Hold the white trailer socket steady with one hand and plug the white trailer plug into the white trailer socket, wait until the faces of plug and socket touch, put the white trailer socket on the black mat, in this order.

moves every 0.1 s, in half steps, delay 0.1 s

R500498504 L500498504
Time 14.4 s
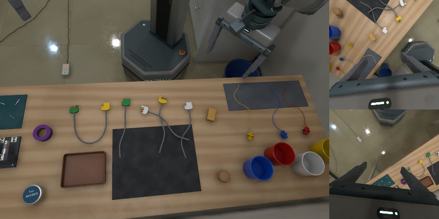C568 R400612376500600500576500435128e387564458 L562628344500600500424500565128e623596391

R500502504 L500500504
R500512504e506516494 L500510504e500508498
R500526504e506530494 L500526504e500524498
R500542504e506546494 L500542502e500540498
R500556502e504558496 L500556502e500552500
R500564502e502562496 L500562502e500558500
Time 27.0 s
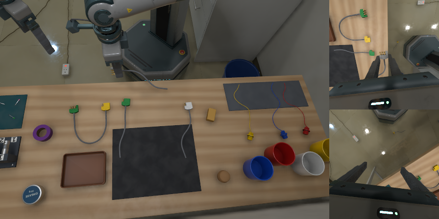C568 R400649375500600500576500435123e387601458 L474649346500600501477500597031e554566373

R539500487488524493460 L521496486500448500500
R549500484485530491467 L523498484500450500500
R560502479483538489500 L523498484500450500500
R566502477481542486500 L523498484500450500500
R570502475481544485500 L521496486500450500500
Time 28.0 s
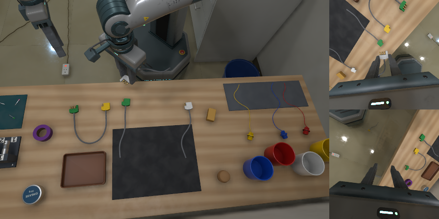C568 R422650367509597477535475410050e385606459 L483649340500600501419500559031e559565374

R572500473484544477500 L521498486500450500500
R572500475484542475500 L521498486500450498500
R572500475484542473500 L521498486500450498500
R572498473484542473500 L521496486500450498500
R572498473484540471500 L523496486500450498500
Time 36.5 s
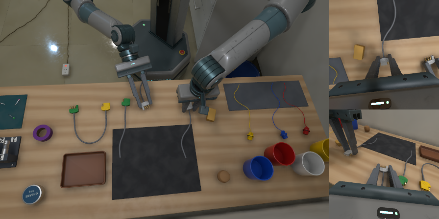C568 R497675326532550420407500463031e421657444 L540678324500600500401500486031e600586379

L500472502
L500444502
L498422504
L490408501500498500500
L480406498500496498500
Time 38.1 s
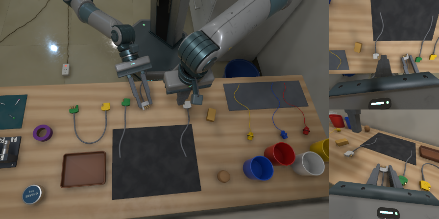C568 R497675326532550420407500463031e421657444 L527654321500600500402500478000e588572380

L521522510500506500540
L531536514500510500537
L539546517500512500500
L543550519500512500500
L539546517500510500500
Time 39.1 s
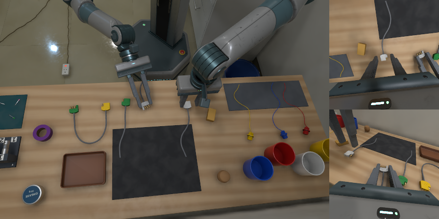C568 R497675326532550420407500463031e421657444 L538667325500600500401500489046e599581381

L502500504
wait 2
L500502502
L500508502498498500500
L502518502
L502528504
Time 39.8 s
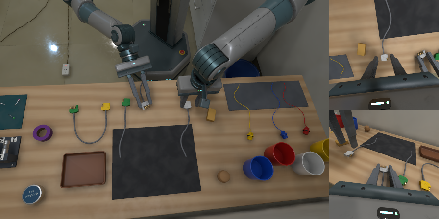C568 R497675326532550420407500463031e421657444 L538668325500600500401500489046e600582381

L502534504500498500500
L500536504
L500534502500498500500
L500528502
L500520502
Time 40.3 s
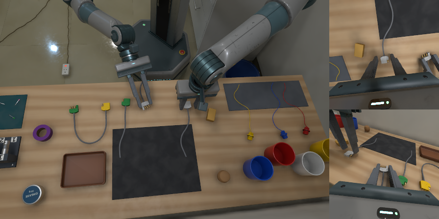C568 R497675326532550420407500463031e421657444 L538675325500600500401500488046e600585380

L500512504
L500506504
hold
hold
L500498502500500500460
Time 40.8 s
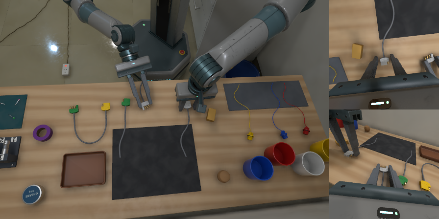C568 R497675326532550420407500463031e421657444 L538678325500600500401500488046e600586379

L500498502500500500460
L500498502500500500460
hold
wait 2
L502496502500500500490
L500496502498500500490
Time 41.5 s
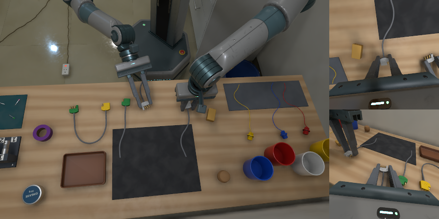C568 R497675326532550420407500463031e421657444 L538678325500600500401500488031e600586379

L500496502498500500490
hold
L500498504500500500500
hold
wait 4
L502486502
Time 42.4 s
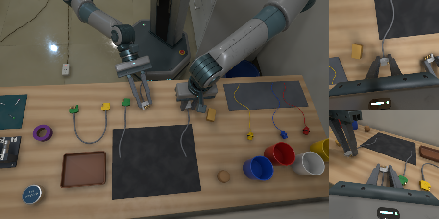C568 R497675326532550420407500463031e421657444 L538678325500600500401500488031e600586379

L502470502
L500444502
L498422502
L490408501500498500500
L480406498500496500500
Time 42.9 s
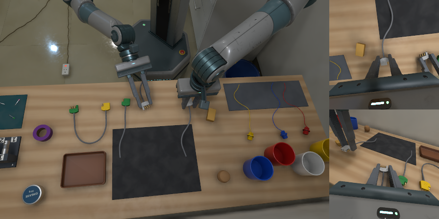C568 R497675326532550420407500463031e421657444 L538670325500600500401500488031e600584381

L464414493500492500500
L451426490500490498500
L431442485500486500500
L417456482500484500500
L402474476500480502500
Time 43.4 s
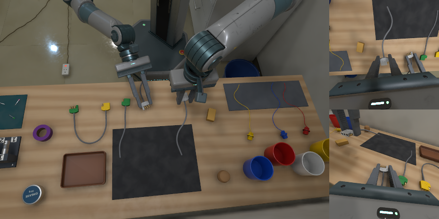C568 R497675326532550420407500463031e421657444 L529655323500600500402500481031e592574381

L394490474500480502500
L394506474500480502500
L404520476500482502500
L419536482498484502500
L435550485498486502500
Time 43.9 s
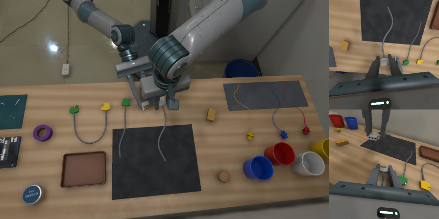C568 R497675326532550420407500463031e421657444 L510655317500600501405501468031e572568375

L453564490
L468574496500494500500
L482580499
L492578501
L498566502
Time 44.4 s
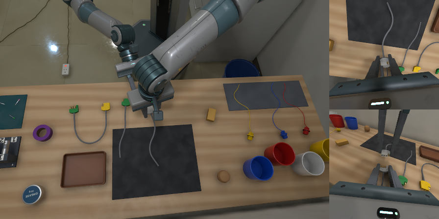C568 R497675326532550420407500463031e421657444 L502669315500600500407501463031e562573370

L500548502
L500530502
L500516504
hold
L500502502
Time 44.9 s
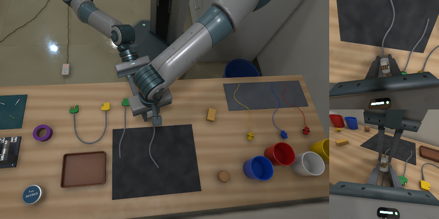C568 R497675326532550420407500463031e421657444 L502677315500600500407500463031e560577368

hold
L500498502
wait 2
R500496500502502500500
R502494498
R504494494502502500500
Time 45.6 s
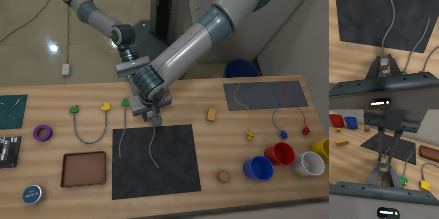C568 R497675326532551420407500463031e421657444 L502678315500600500407500463031e560577368

R505496492
R505496492
R502496494
R502496494
R502496494
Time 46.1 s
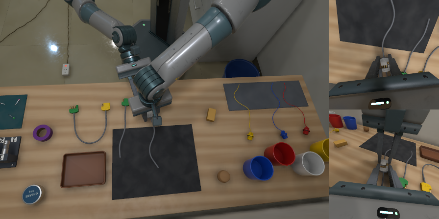C568 R498675324531551420407500464031e423655443 L502678315500600500407500463031e560577368

R504496494
R504496494
R504498494
R505498492
hold
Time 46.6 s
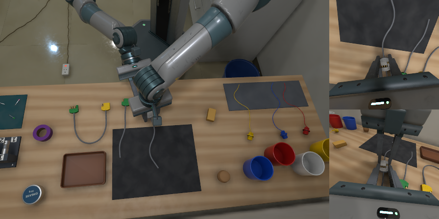C568 R499675323531552420407500464031e425655442 L502678314500600500407500463031e560577368

hold
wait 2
R500498504
R499498508498500500514 L497496508502500502515
R499498508498500500511 L497496508502500500511
hold
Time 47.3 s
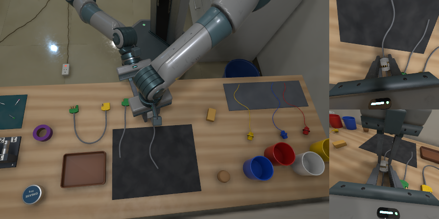C568 R499675322531552420407500464045e425654442 L502678315500600500407500463031e560577368

L500498504500500500500
R498498506 L502498502
R495496516 L505496492
R490496525 L509496483
R488496529 L510496479
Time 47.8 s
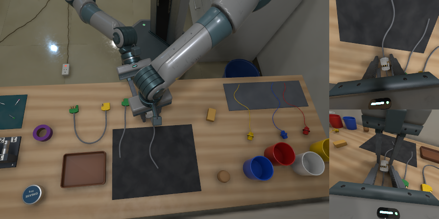C568 R498675323531551420407500464042e424655442 L502678314500600500407500463042e561577368

R490498525 L510496481
R494498520 L505496486
hold
hold
hold
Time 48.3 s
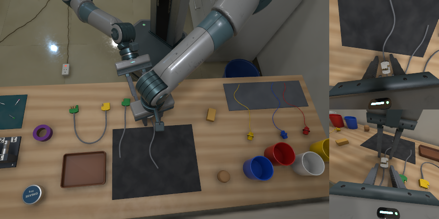C568 R497675327531551420407500464042e420657444 L503677311500600500407500463042e560579367

R500498502500500500479 L502498502500500500479
hold
hold
hold
hold
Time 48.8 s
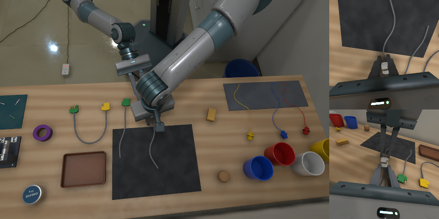C568 R497675327531551420407500464021e420657444 L503678311500600500407500463021e560579367

hold
R502496498 L498496506
R504498494 L497496508
R505498490 L495496512
R507500487 L497496514
R507500487 L495496516
R507500483 L492498519
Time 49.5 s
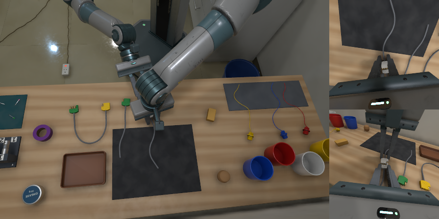C568 R497675326531551420407500464021e422657443 L503677311500600500407500463021e560578367

R508500479 L490498523
R510500477 L490498525
R510502475 L490498529
R512502473 L488498531
R512502471 L487498533
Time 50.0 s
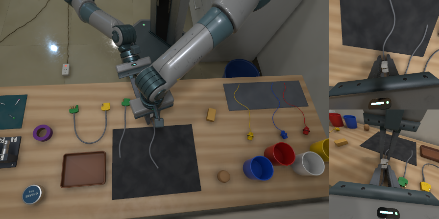C568 R498675325531553421407500463021e423655443 L503677311501600496407500463021e561577368

L485498535
hold
hold
hold
R510504475496508498500e531496490 L487498535512494503500
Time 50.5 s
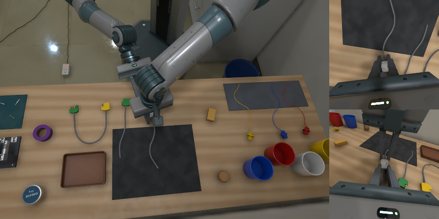C568 R498675324531553421407500464021e424654442 L503677312502600495407500462021e561576368

R510504473494514498500e533492489 L487498535512488503500
R512504473494506498500e525484488 L485498537512494505500
R512504471494496498500e515476489 L485500537512506505500
R512504471494484498500 L483500539512516503500
R512504469494482498500 L481500539514520503500
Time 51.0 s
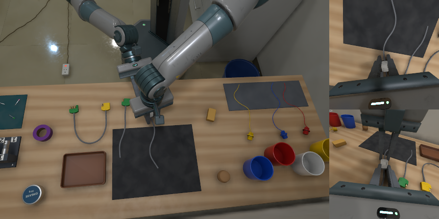C568 R498675324530554421406500465021e424652441 L503677312502600494408499461021e561576368

R512504469494492498500 L481500539514512503500
R512504469494506498500 L483500541514498505500
R512502469492514499500 L483500541514492505500
R512502469492512499500 L485500541514490505500
R512502471492506497500 L485500541516498505500
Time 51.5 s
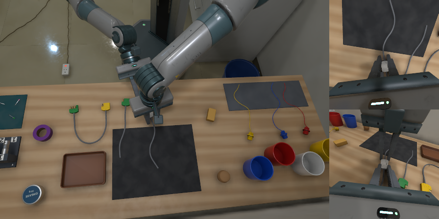C568 R498675324530554422407500464022e423649441 L503677311502600493408499462021e560576368

R512502471492498495500 L485500541516504505500
hold
hold
L483500541
hold
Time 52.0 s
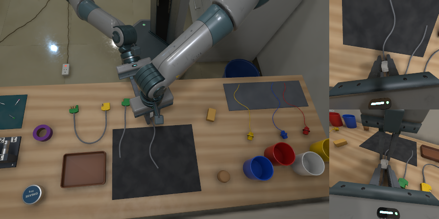C568 R498675324531554422407500464022e423650441 L503677311502600494408499462021e561576368

hold
R508500481 L488500529
R505500492 L492500519
R500498500 L495500510
R500496506494500500520 L498498504512502503521
R500496506496500500500 L500498502
R500498506
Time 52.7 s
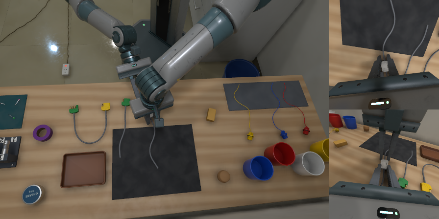C568 R498675324531552421407500464030e422651442 L503677312501600498407500462021e561577368

hold
hold
R500496496 L497496510
R505496488 L495496518
R507496485 L492498521
